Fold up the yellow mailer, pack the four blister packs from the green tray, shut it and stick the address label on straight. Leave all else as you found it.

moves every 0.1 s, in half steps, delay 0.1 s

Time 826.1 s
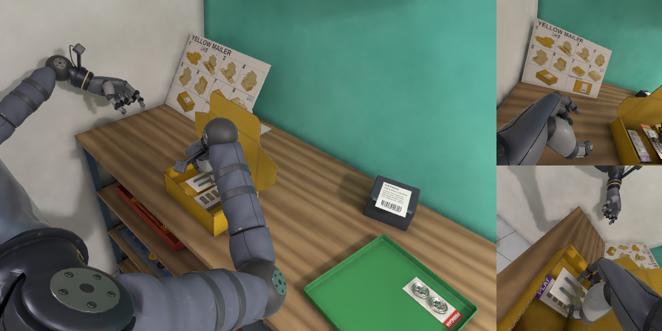C538 R482642426519597518432500573030t515515625i515576625m506545562r490543556l478542551e514628334 L420626485567555450446490416037t515489624i515417626m506456574r490460566l479461560e340625422

R500520500
R500554500e486528486
R500570500
R500558500
R500536500
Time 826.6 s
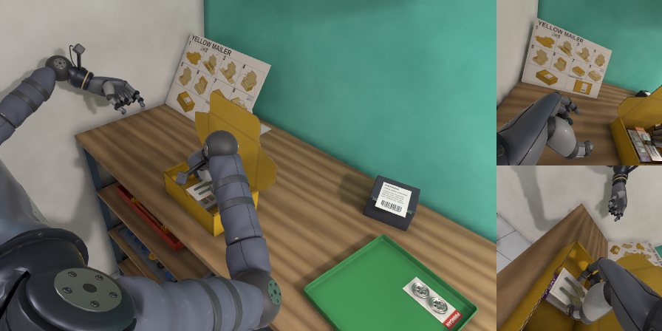C538 R482652427519597518432500573030t515515625i515576625m506545562r490543556l478542551e512633332 L420626485567555450446490416037t515489624i515417626m506456574r490460566l479461560e340625422

R498516499
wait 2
Rt500508499i501492499
Rt500501500i500499500
Rt500498500i500501500
Rt500497500i500503500
Rt500496500i500504500
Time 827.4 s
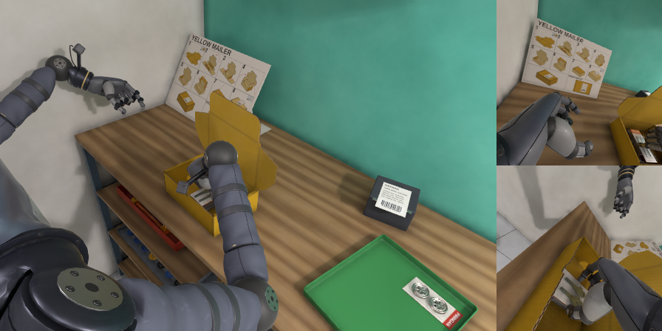C538 R482656427519597518432500573033t515513625i515577626m506545562r490543556l478542551e511634330 L420626486567555450446490416037t515489624i515417626m506456574r490460566l479461560e340625422

Rt500493500i500508500m500499503r500499502l500499501
Rt500486500i500515500m500499506r500497503l500499504
Rt500480499i500519500r500498506l500499503
Rt500482498i500519498m500500506r500499504l501499505
Rt500490498m500500506l500500503
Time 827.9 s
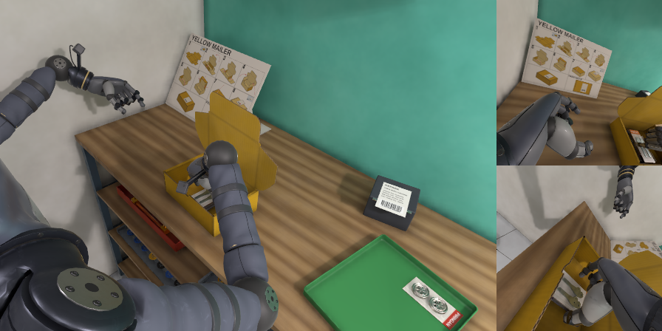C538 R482656427519597518432500573062t515494624i515598626m506544568r490540560l478540554e511634330 L420626486567555450446490416037t515489624i515417626m506456574r490460566l479461560e340625422

Rm500499505r500500502l500500503
Rr500500502l500500502
Rr500500502
Rr500500502
Rr500500502l501500501
Rr500500502
Rl501499501
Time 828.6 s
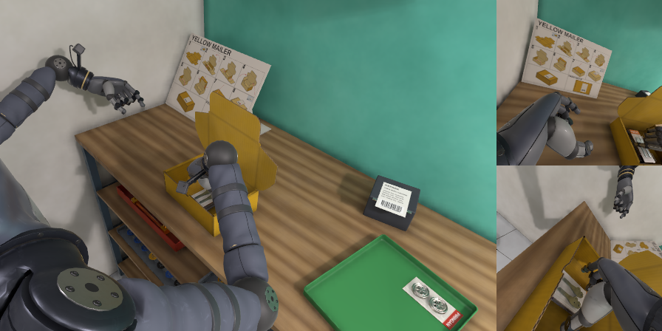C538 R482656427519597518432500573071t515488623i515605624m506543574r490540565l479540559e511634330 L420626486567555450446490416037t515489624i515417626m506456574r490460566l479461560e340625422

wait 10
R500502500
R500476500
R500432500
R516416484
R543442454501502498500
R563470431502504497500
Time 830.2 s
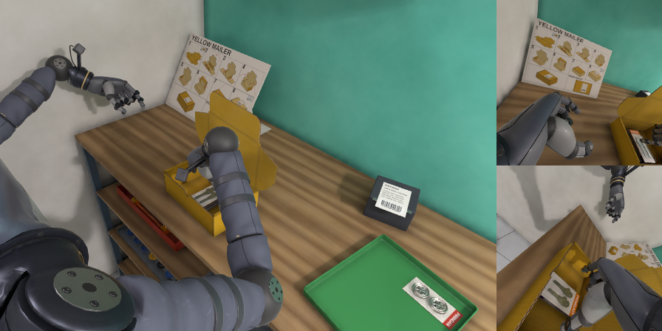C538 R483645426519596518432500573071t515488623i515605624m506543574r490540566l479539560e514630332 L420626486567555450446490416037t515489624i515417626m506456574r490460566l479461560e340625422

R574482422503502495500
R575490420503502495500
R573494419502502497500
R573500419502502497500
R575506420503504495500
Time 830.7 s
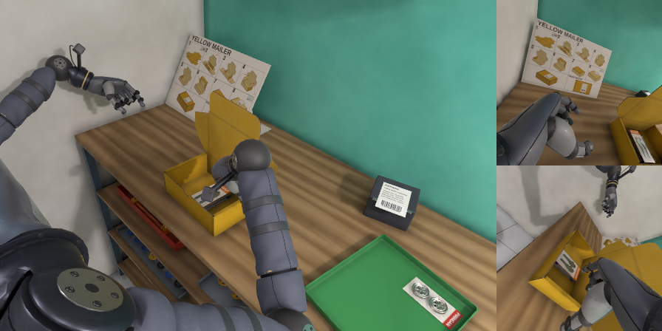C538 R502640405523595521433500575071t515488623i515605624m506543574r490540566l479539560e525630312 L420626486567555450446490416037t515489624i515417626m506456574r490460566l479461560e340625422

R577510424503504495500
R580512431503502495500
R587512442501502496500
R597512456501502496500e507484440
R604512464502502497500e503486452
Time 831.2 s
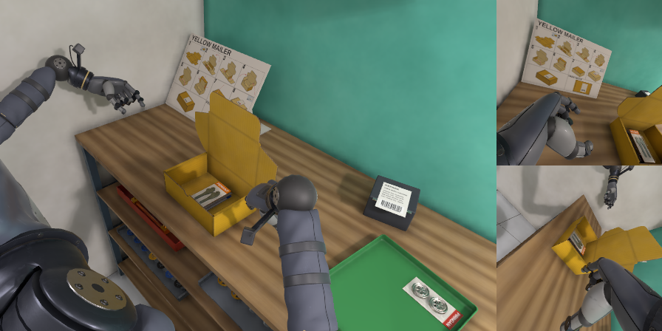C538 R524642386528593523435500576071t515488623i515605624m506543574r490540566l479539560e531627286 L420626485567555450446490416037t515489624i515417626m506456574r490460566l479461560e341625422

R604512466502504497500
R603512465503504495500
R603512465503502495500
R603512465503502495500
R604510466503502495500
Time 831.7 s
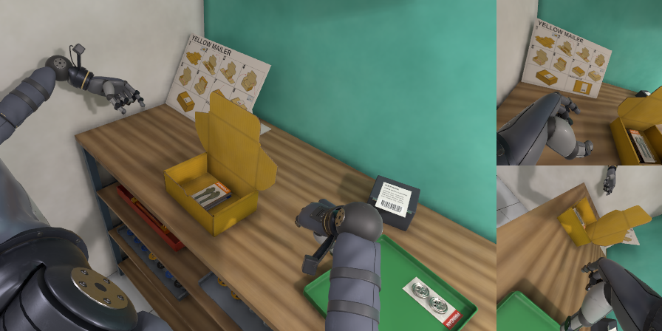C538 R555646376532591526437500578071t515488623i515605624m506543574r490540566l479539560e533622275 L420626485567555450446490416037t515489624i515417626m506456574r490460566l479461560e341625422

R603512465503502495500
R603512465503504495500
R603510465
R602510467502502497500
R602512467503502495500
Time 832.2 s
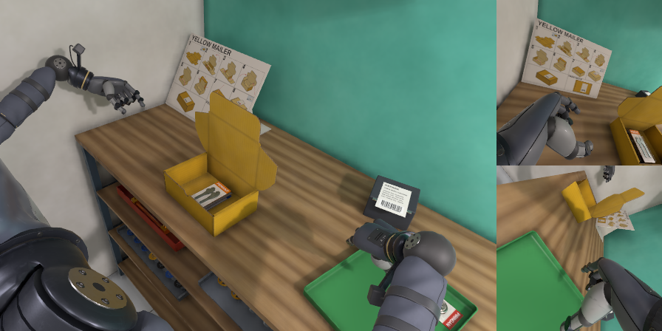C538 R580648367535589527439500579071t515488623i515605624m506543574r490540566l479539560e535620276 L420626485567555450446490416037t515489624i515417626m506456574r490460566l479461560e341625422

R603512465502504494500
R602510467502504494500
R598510469503502495500
R579508476503502495500
R541504486
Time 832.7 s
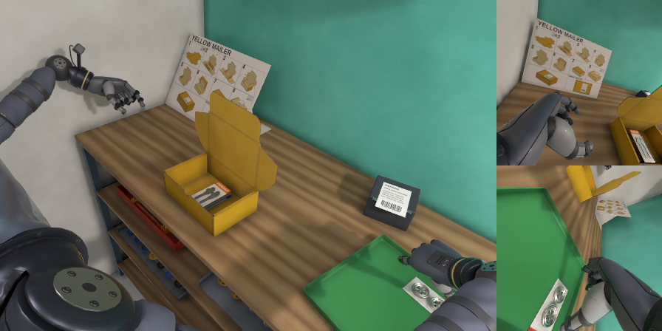C538 R610652357539587530441499580071t515488623i515605624m506543574r490540566l479539560e540611291 L420626485567555451447490416037t515489624i515417626m506456574r490460566l479461560e340625422

hold
hold
hold
hold
hold
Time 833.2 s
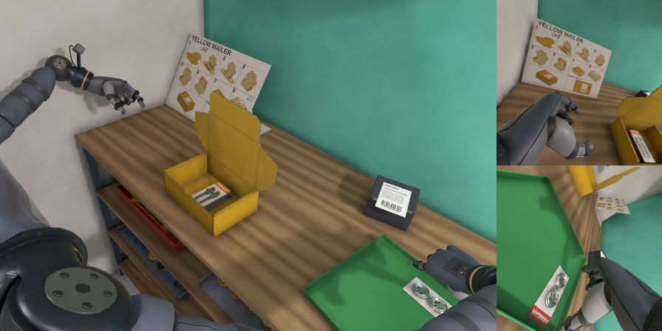C538 R613652356541586530441500581071t515488623i515605624m506543574r490540566l479539560e541610291 L420626485567555450446490416037t515489624i515417626m506456574r490460566l479461560e340625422

hold
hold
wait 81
R497528501500502500500
R494554501
R496558502
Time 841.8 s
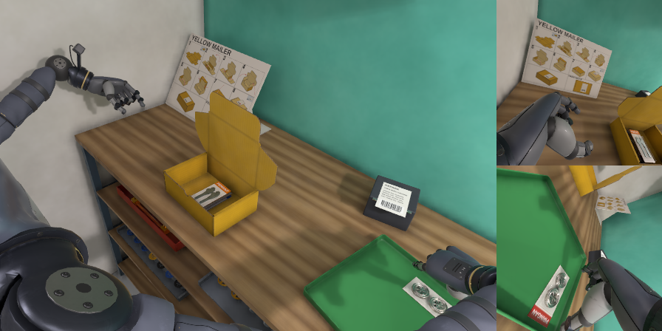C538 R613654357541586529442500581071t515488623i515605624m506543574r490540566l479539560e540611291 L420626485567555450446490416037t515489624i515417626m506456574r490460566l479461560e340625422

R500544500
R500524500
hold
hold
hold
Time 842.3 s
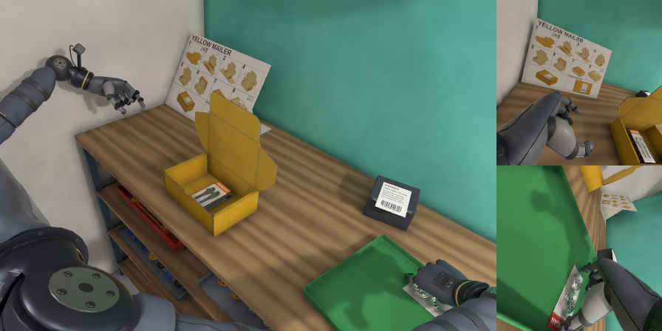C538 R613664357541586529442500581071t515488623i515605624m506543574r490540566l479539560e539614294 L420626486567555450446490416037t515489624i515417626m506456574r490460566l479461560e340625422

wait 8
Rt500510501i500495501
hold
Rt500509501i500495501
hold
Rt500511502i500492502m500500498r500500498l500500498
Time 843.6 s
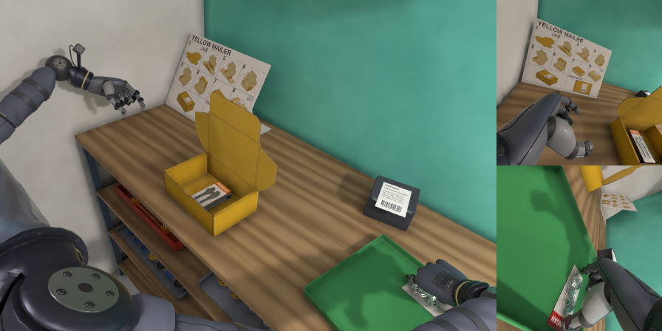C538 R613663357541586529442500581062t515494624i515600625m506543574r490540566l479539560e539614294 L420626485567555450446490416037t515489624i515417626m506456574r490460566l479461560e340625422

Rt500517502i501487503m500500497r500500497l500500497
Rt500518502i501486503m500500497l501500497
Rm500500497r500500497l501500497
Rm500500497r500500497
Rm500500497l500500498
Rm500500497r500500497l500500498
hold
Rm500500497r500501497l500501498
hold
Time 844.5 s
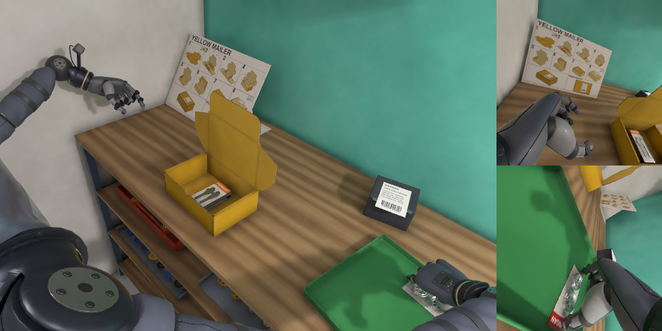C538 R613663357541586530442500581061t515495624i515599626m506543566r490540559l479539554e539614294 L420626485567555450446490416037t515489624i515417626m506456574r490460566l479461560e340625422

R500494500
R500466500m500501498r499501499l500501499
R492444502
R464446510
R436464520t501518502m500501499r500501499l500501499
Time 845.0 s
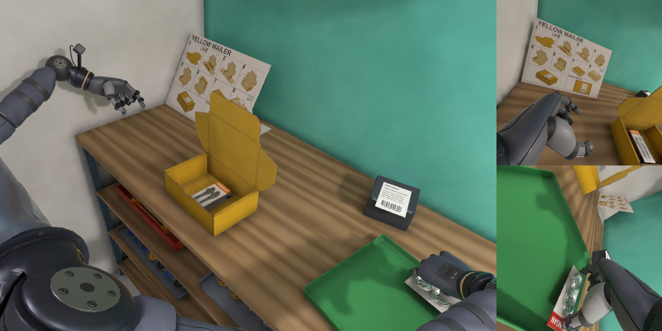C538 R611656357541586529442500581062t515495624i516599626m506544563r490542557l478541552e539613291 L420626486567555450446490416037t515489624i515417626m506456574r490460566l479461560e341625422

R415478527500498500500e484528441
R405486530e483522443
R401488533502496501500
R401486533502496501500
R401486533
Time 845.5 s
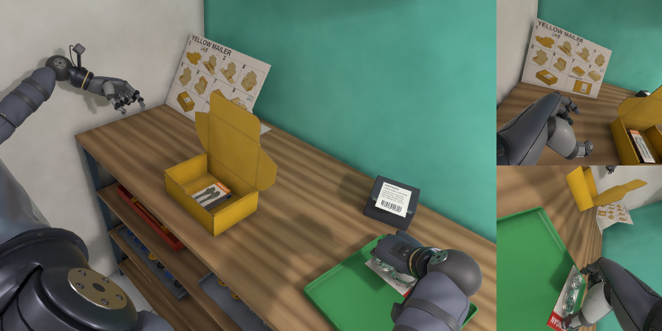C538 R587650365541586530440500580062t515495624i516599626m506545562r490542556l478542551e535620276 L420626485567555450446490416037t515489624i515417626m506456574r490460566l479461560e340625422

R401488533499496502500
R401488533
R402488531502496501500
R402488531
R401488533500498500500
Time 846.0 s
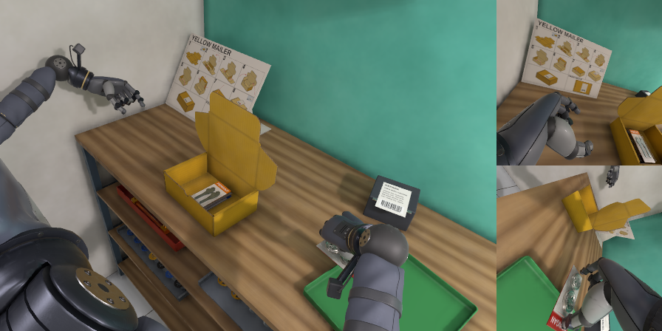C538 R560647374540586531438500579062t515495624i516599626m506545562r490542556l478542551e531623271 L420626486567555450446490416037t515489624i515417626m506456574r490460566l479461560e340625422

R401486533500496500500
R403486534
R404488532
R402488531501498503500
R401486533501496503500
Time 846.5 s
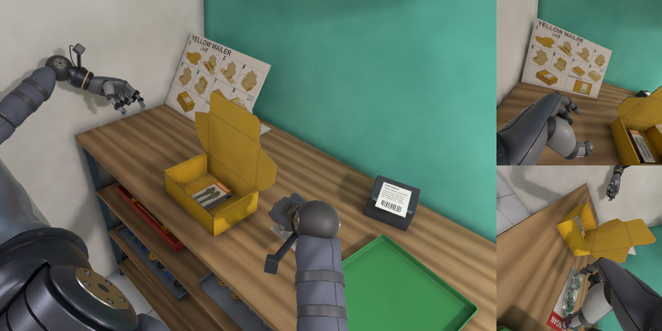C538 R531643383539587532437500578062t515495624i516599626m506545562r490542556l478542551e529629278 L420626486567555450446490416037t515489624i515417626m506456574r490460566l479461560e340625422

R405488538500496500500t502518502i499488502r500501500
R414488553500496500500
R424488567
R430488576500498500500e477518600
R430492576500496500500e470514598
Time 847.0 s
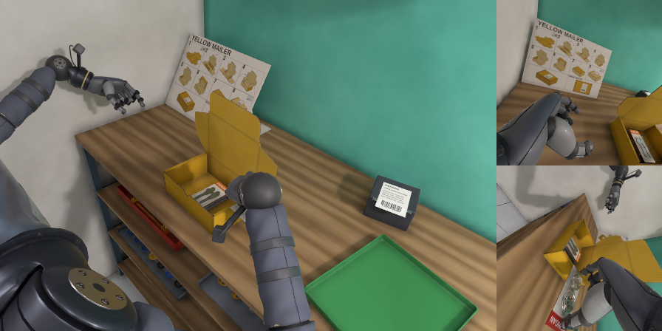C538 R508640399538587532435500576063t516494624i514598626m506545562r490543556l478542551e525634299 L420626486567555450446490416037t515489624i515417626m506456574r490460566l479461560e340625422

R430498576e467510593
R432504577500496500500
R433506578
R435508579503498499500t499519502i501490502
R435508579503496499500
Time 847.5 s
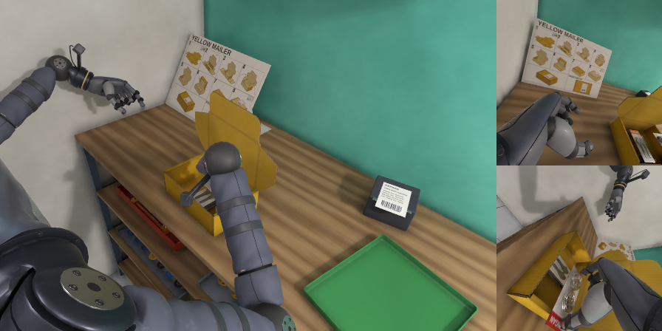C538 R492641418537587533433501574063t516494624i514598626m506545562r490543556l478542551e517635319 L420626486567555450446490416037t515489624i515417626m506456574r490460566l479461560e340625422

R442508569
R467504538
R491502511
hold
R502500497
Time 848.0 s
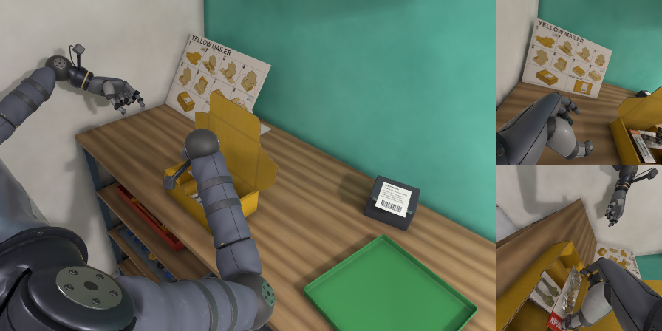C538 R482643430537587534432500573063t515494624i515598626m506545562r490543556l478542551e510634332 L420626486567555450446490416037t515489624i515417626m506456574r490460566l479461560e340625422

hold
hold
R498520499
R499546497
R499552497500502500500
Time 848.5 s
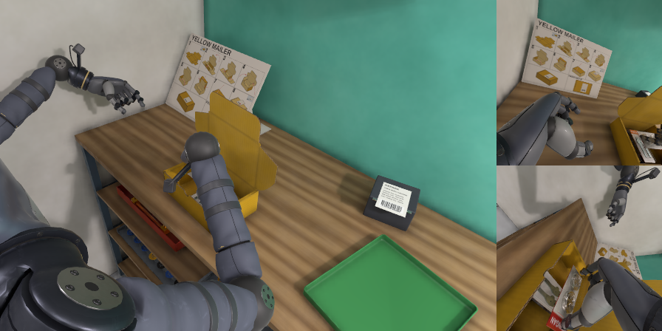C538 R482646429537587534432500573063t515494624i515598626m506545562r490543556l478542551e509635331 L420626486567555450446490416037t515489624i515417626m506456574r490460566l479461560e340625422

R498540499
R498524499
R500510500
hold
hold
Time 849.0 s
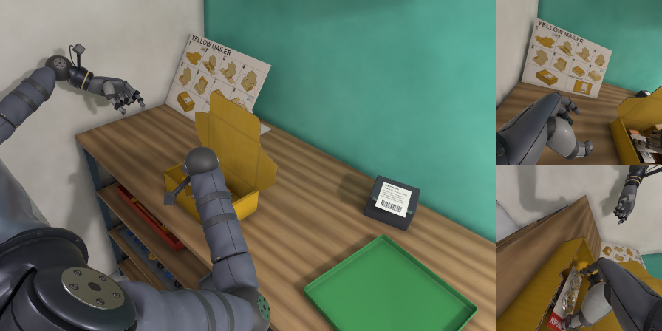C538 R482653429537586534432500574063t515494624i515598626m506545562r490543556l478542551e508638328 L420626486567555450446490416037t515489624i515417626m506456574r490460566l479461560e340625422

Rt501517502i500491502
Rt501508501i500496501
Rt500499500i500501500
Rt500498500i500501500
Rt499497500i500503499
Rt500498500
Rt500497499i500503499m500499504r500499502l500499501
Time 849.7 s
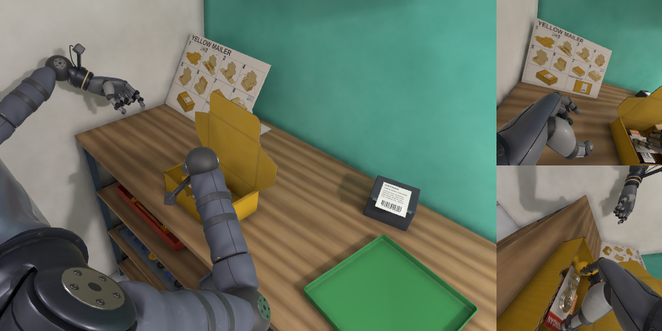C538 R482653429537586534432500574067t515491624i515599626m506545562r490543556l478542551e508638328 L420626486567555450446490416037t515489624i515417626m506456574r490460566l479461560e340625422

Rm500499506r500500504l501498505
Rt500499500i500504499r500499504l500499504
Ri500504499m500500506r500498506l500499503
Rm500500506r500498505l501498503
Rt500501500r500499504l501498503
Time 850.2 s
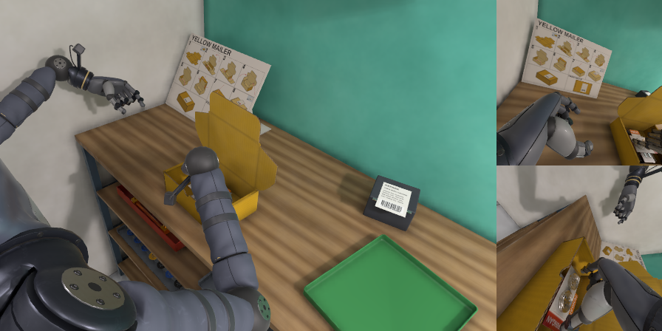C538 R482653429537586534432500574070t515488623i515603625m506544570r490541562l478540555e508638328 L420626486567555450446490416037t515489624i515417626m506456574r490460566l479461560e340625422

hold
Rm500500501r500500502l500500501
Rl500501501
hold
Rl500501501
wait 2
R500468500
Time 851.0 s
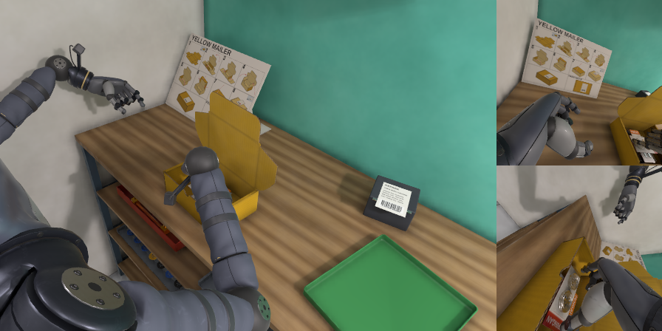C538 R481653429537586534432500574069t515489623i515603624m506544574r490540566l479539559e508638328 L420626486567555450446490416037t515489624i515417626m506456574r490460566l479461560e340625422

R500422500
R498416496501508506500
R498442489502522511500
R500464486504532512500e497498505
R499472483503534514500e505494503
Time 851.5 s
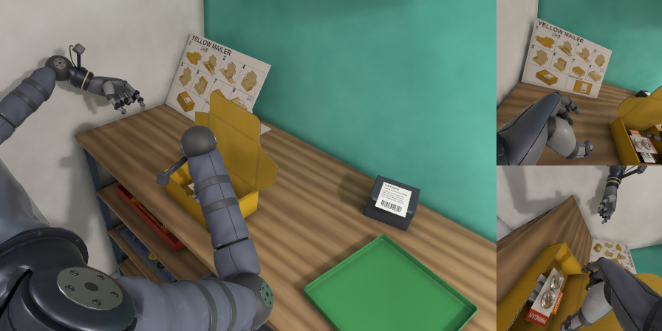C538 R481637427536588531443495582070t515489623i515604624m506544574r490540566l479539559e509634333 L420626486567555450446490416037t515489624i515417626m506456574r490460566l479461560e340625422

R499474483503534514500e499498504
R498474484504536515500e497500505
R498474484504536515500e504492505
R498474484504534515500e502492508
R499474483504534515500e503488509
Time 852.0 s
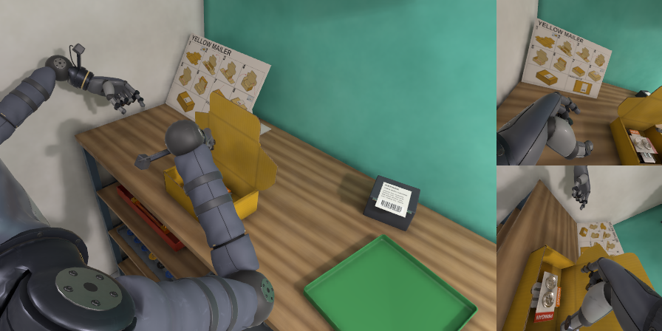C538 R481630423532592523474485595070t515489623i515604624m506544574r490540566l479539559e509633334 L420626486567555450446490416037t515489624i515417626m506456574r490460566l479461560e340625422

R498476484504536515500e514478512
R498474484503536514500e523466516
R499474483502534516500e523462516
R499474483503534517500e523460516
R501474484504536515500e522458517
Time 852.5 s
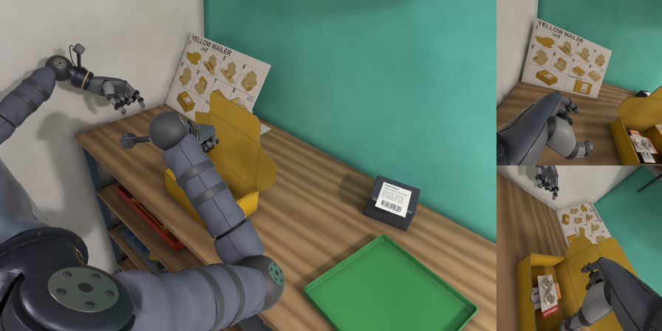C538 R480624418525595517506481598070t515489623i515604624m506544574r490540566l479539559e513627337 L420626486567555450446490416037t515489624i515417626m506456574r490460566l479461560e340625422

R499474483504536515500e518456519
R499474483504534515500e517454518
R499474483502534516500e515454520
R499474483502534516500e513452521
R498474484504536515500e501466520
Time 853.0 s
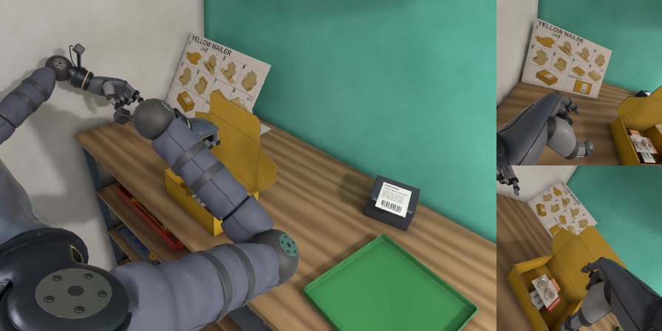C538 R480617414517598514540480590070t515489623i515604624m506544574r490540566l479539559e518615341 L420626486567555450446490416037t515489624i515417626m506456574r490460566l479461560e340625422

R498474484504534515500e505460518
R499482487502524511500e511454512
Re509472504
hold
hold
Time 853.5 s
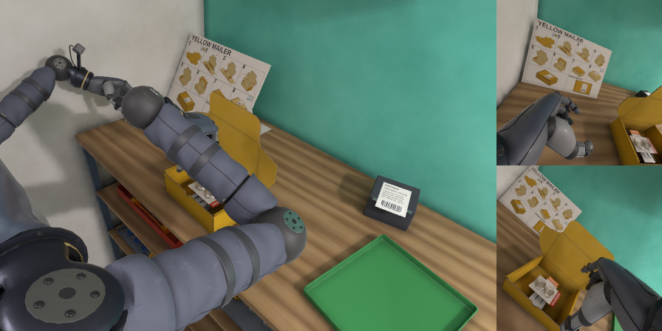C538 R480613411511598514559482578070t515489623i515604624m506544574r490540566l479539559e520605345 L420626486567555450446490416037t515489624i515417626m506456574r490460566l479461560e340625422

R500500500500500500500
B494500495
B480500485
B465501473
L497492491 B457501466
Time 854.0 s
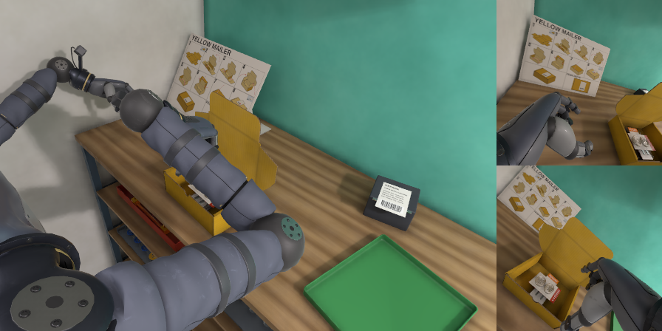C538 R479614406511599513562483577070t515489623i515604624m506544574r490540566l479539559e518605340 L421627482566555448444489418037t515489624i515417626m506456574r490460566l479461560e340625420

B459501468
R501500498 B471501477
B488500489
R507506513 L504508509
hold
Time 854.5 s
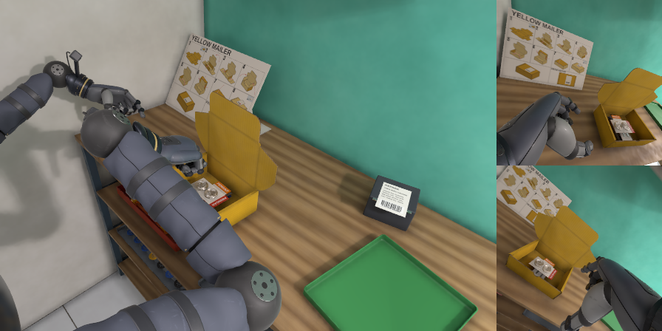C538 R475613388512598513568482571070t515489623i515604624m506544574r490540566l479539559e509605318 L424626469561555443438490423037t515489624i515417626m506456574r490460566l479461560e338625414

hold
hold
hold
hold
R504498509t500502501i500499500 L505502503t500501500i500499500
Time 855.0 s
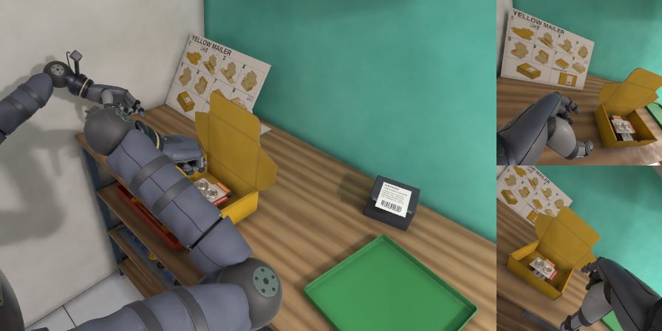C538 R475613389512598513567482572070t515489623i515604624m506544574r490540566l479539559e509605319 L424626469562555444438490422037t515489624i515417626m506456574r490460566l479461560e338625414

R511478535t500514501i500491501e507454513 L525498504497498492500t500492500i500507500
R518458566501500498500t500516501i500488501e510408523 L545496505494494486500t500489500i500510500
R523450582e504394527 L556498509491494482500t500489500i500511500
R523450585503500499500t500510499i500497498e497396523 L557500512491494482500t500496499i500505499l500500499
R523448585t500513500i500494499e483420527 L557498512492492480500t501482496i502519495m500500498r500500498l500500498
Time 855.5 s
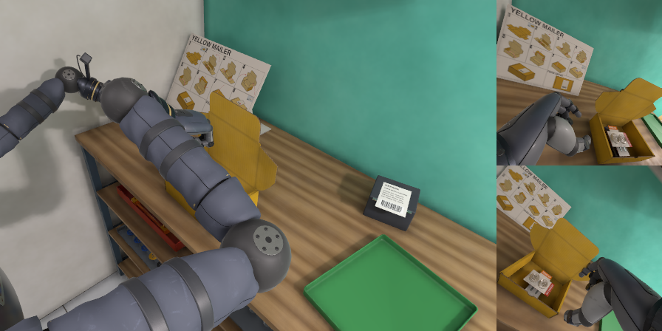C538 R479605403513598513567482572047t515505624i515590626m506544574r490540566l479539559e510590323 L434626471569545443439493421022t515479624i515427626m506456574r490460566l479461560e344628415

R524446583504500500500t500514500i500490499e471448534 L556496509494492481500t500500499i500503499m500500501r500500499l500500499e524512497
R523448585t500512500i500488500e464448535 L557496507493492483500t501489498i501514497m500500499r500500498l500500499e547520497
R526454584504500497500t500502500i500488500e461428531 L556498509491494482500t499506502i498493502m500500501r500500501l500500501e559526495
R540472584504504497500t500501500i500495500e459426526 L559498508491494482500i499494502
R554492582503506499500t500501500i500495500e455440526 L558498510493492483500
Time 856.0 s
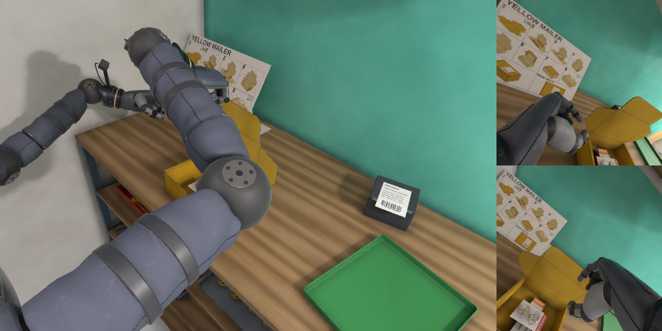C538 R486592426514598514568480571026t515519624i515576625m506544574r490540566l479539559e502571331 L450624474578529445443497418010t515472623i516436624m506457574r490460565l478461559e357634415

R559500581502506501500i500497500e444462534 L556498509493492483500
R558498575503506499500t500504499i500494499 L553498507493494483500
R536500548503504499500t500501500i500498500 L534498504495496488500
R513502518t501508499i501492499m500500499r500500499l500500499 L512500502
Rt500500501i500501501m500500501r499500500l501500500
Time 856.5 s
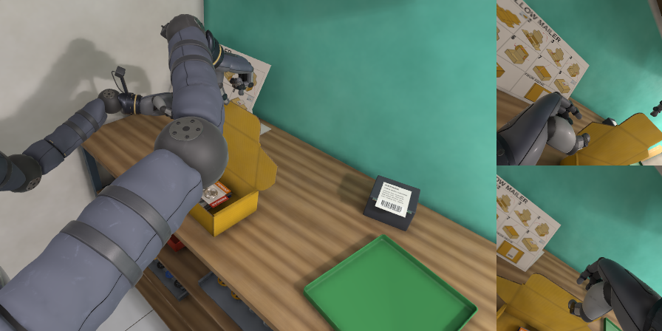C538 R499592443514598513571480567020t515522624i515571625m506544574r490540566l479539559e487563340 L462624476584515448447499415017t515476624i515430626m506457574r490460566l478461560e369637414

Rm500500501r499500500
Rr500500501l500500501
R499516502502500496500t500498500
R499532502505500496500
R499540502505502496500r500500499
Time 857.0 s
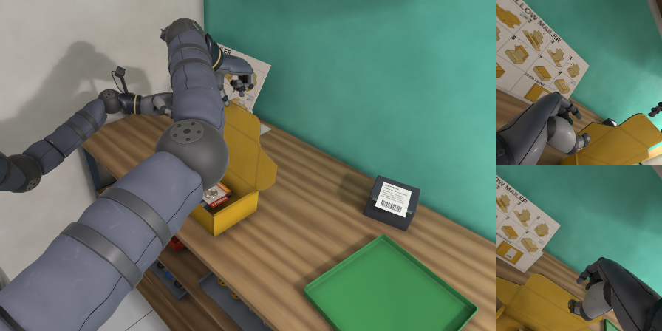C538 R499594443516598515571478567020t515522625i516571626m507544575r490540567l478539560e488564340 L462623476584515448447499415017t515476624i515430626m506457574r490460566l478461560e369637414

R499538502505502496500
R499524502
hold
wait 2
Rt500506500i500494500
hold
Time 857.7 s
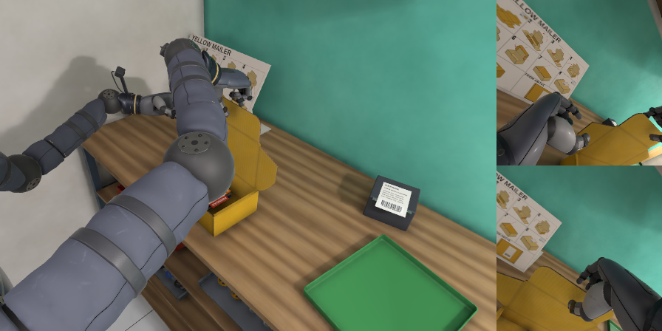C538 R499600444519597517571474566021t515522624i516571626m507544575r490540566l478539560e490568340 L462623476584515448447499415017t515476624i515430626m506457574r490460566l478461560e369637414

Ri500493500
Rt500505500i500493500
Rt500504500i500493500
Rt500504500i501493500
Rt500504500i501493500
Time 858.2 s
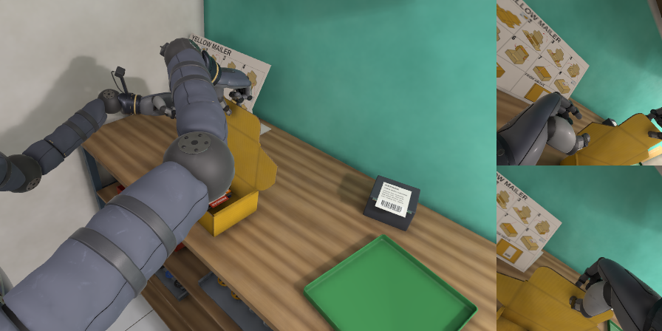C538 R499600444519597517571475566008t515530625i516561626m507544575r490540566l478539560e490568340 L462623476584515448447499415017t515476624i515430626m506457574r490460566l478461560e369637414

Rt500505500i501493500
Rt500505500i501493499
Rt499505500i500495499
Rt500506500
Rt501514495i502486494m500500498r500500499l501500499
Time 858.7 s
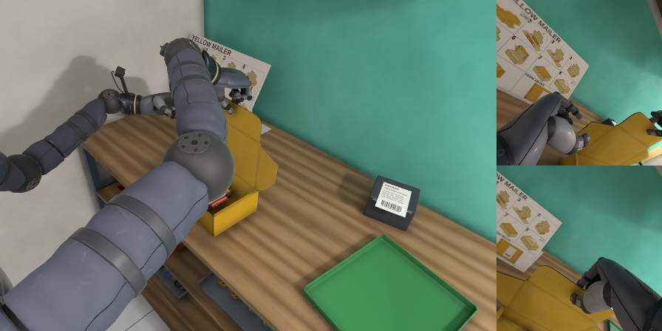C538 R499600444519597517571474566000t515535625i517552626m507544575r490540566l478539560e490568340 L462623476584515448447499415017t515476624i515430626m506457574r490460566l478461560e369637414

Rt503529486i506470484m500500497r500500497l501500497
Rt506541474i510459471m500500497
Ri509461473m500500497r500500497l501500497
Rt506540476m500500497r500500497l501500498
Rt506539477i510460472m500500497l500500498
